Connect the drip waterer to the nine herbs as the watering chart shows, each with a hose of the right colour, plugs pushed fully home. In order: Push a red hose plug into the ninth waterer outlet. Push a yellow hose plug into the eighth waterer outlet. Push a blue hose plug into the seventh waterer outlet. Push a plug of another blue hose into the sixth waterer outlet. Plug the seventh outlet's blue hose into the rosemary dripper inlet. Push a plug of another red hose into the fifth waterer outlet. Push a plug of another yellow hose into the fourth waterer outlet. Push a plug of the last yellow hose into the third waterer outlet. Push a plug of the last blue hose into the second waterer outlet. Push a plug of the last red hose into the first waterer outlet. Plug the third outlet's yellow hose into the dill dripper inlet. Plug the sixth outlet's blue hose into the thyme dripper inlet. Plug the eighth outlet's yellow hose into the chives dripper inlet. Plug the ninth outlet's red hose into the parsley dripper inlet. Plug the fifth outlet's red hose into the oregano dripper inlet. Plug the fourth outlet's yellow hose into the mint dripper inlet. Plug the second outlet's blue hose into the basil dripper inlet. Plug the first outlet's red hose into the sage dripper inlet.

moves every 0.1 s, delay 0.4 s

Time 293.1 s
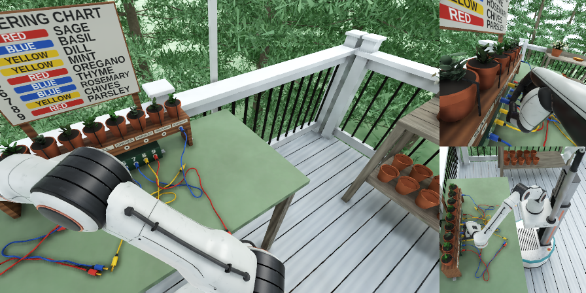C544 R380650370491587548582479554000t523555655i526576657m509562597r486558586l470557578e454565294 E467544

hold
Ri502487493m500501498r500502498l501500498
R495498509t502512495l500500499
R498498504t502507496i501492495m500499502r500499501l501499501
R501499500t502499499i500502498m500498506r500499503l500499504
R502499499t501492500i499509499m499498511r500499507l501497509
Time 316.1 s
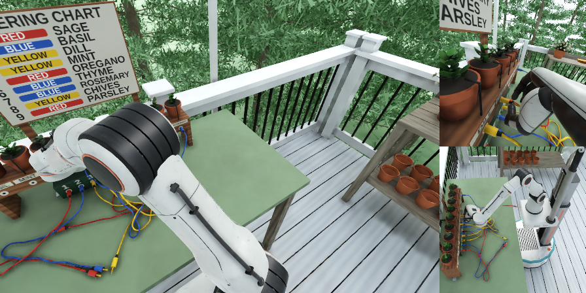C544 R413650391491587548581479554004t525549655i526585656m509563598r486559587l470556580e475549299 E467544

R535493479491473499500r500499502
R537500481492474499500m500500502
R536503484493476498500
R532504486494479498500
R526502489496483499500
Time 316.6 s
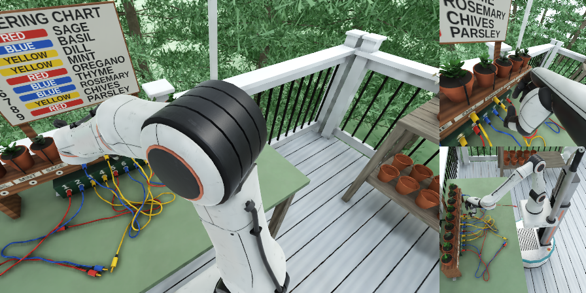C544 R418638385474593528554490584010t524544654i525590657m509562603r486558592l470555584e504536287 E467544

R522501491497485498500
R520501492497486498500
R519501492497487498500
R519501492498487498500
R519500492498487499500
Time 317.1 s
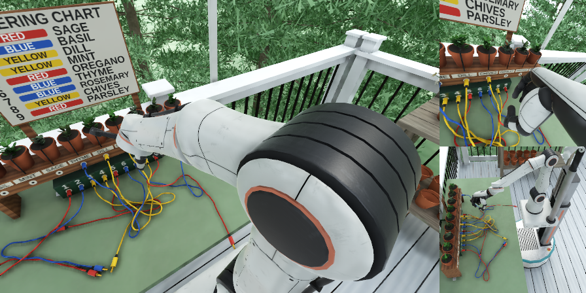C544 R437639374470595501508502600010t524544654i525590657m509562605r486557594l470555584e524533272 E467544

R519500492498488499500
R518499492498487499500
R519500491498486499500
R520500490499485499500
R521500490499485499500
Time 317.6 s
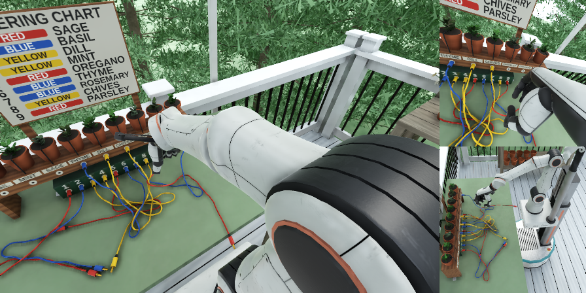C544 R448640369474596489482506598010t524544654i525590657m509562605r486557594l470555584e528534265 E467544

R522500490498484499500
R525500489498482499500
R527500488498480499500
R530500486498478500500
R533501484498475501500
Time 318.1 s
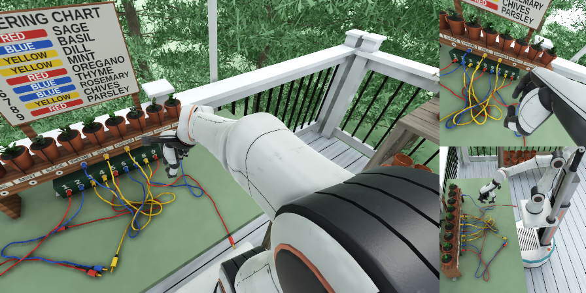C544 R459639363479596481457508590010t524544654i525590657m509562605r486557594l470555584e527535260 E467544

R536505483497473501500
R537511483496472501500
R535517483496472501500
R533523484495472502500
R530528485494472502500
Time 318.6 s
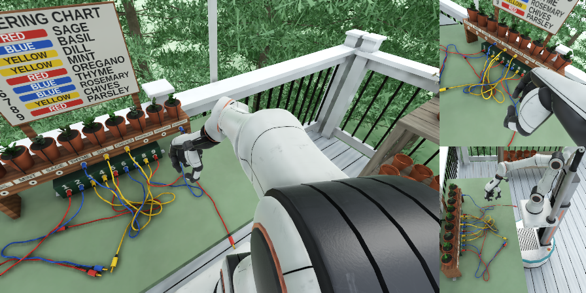C544 R475639356487596474426508567010t524544654i525590657m509562605r486557594l470555584e522535260 E467544

R528531486493471502500
R526532487493472502500
R526533487493472501500
R522536488493474500500
R515542491494478500500
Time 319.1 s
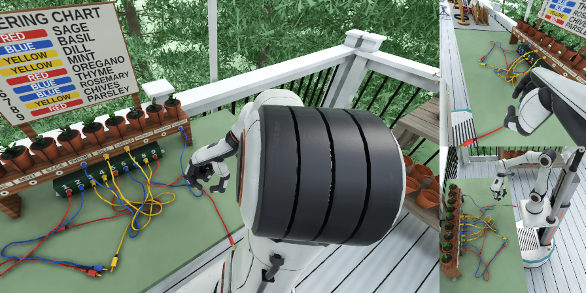C544 R493649347498594466402505520010t524544654i525590657m509562605r486557594l470555584e521533279 E467544

R508535495496485500500
R504516498
hold
hold
hold
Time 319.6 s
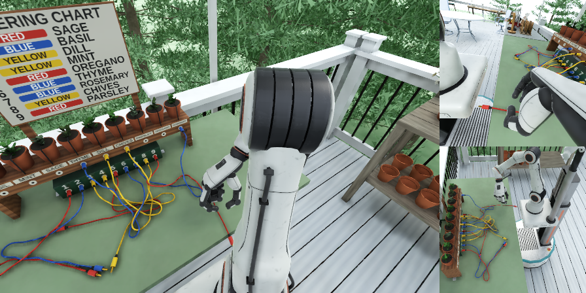C544 R505666340510591459403500475010t524544654i525590657m509562605r486557594l470555584e523539308 E467544

R501505490501497500500
R503511482502494500500t500503499i500496499m500500499r500500499l500500499
R505513479502493500500t500502500i500497500m500500501r499500500l500500501
R505512481502493501500t500502500i500498499m501500500r499500500l501500500
R503513488t501505498i501495497m500500497r500501497l500501497
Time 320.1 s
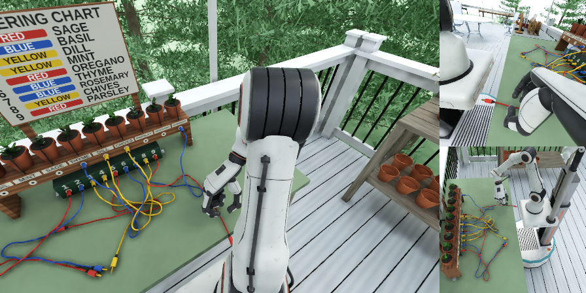C544 R507672340514590458406499467010t524544654i525590657m509562605r486557594l470555584e523541312 E467544

R500512496t500499500i500499500m500501500r501500500l501500500
R500511500t500502499i500497499m500500499r500500499l500500499
R500508500t500499502i500501502m500500502r500500502l500499502
R500504500t500502500i500498500m500500501r500500501l500500501
Rt500499501i500501501m500500502
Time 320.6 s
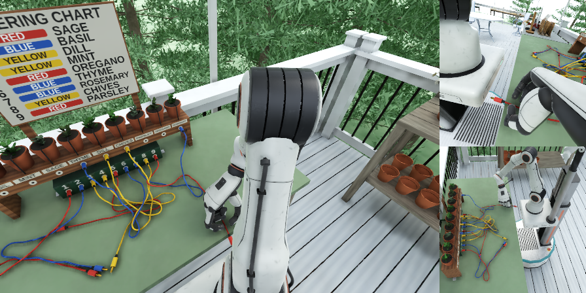C544 R509679331518591463410500457004t525548654i525586655m509562604r485557592l470556584e522541311 E467544

Rt499499501
hold
Rt499501501i500499501
Rt499504501i500496501
hold
Rt499504501i500496501
Ri500496500
